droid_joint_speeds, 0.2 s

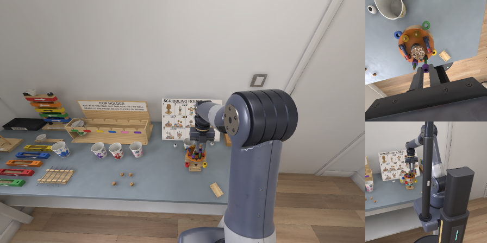R joints -11 33 84 2 74 10, 467 88 972, -19 0 -98, 1 -100 0, 17. Torso joints 493. Base. Camera 26 158 1528, 76 3 -65, 5 -100 0

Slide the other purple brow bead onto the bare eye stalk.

[0.00, 0.03, 0.03, 0.00, -0.07, 0.00, 1.00, 0.000, 0.000, 0.000, 0.00]
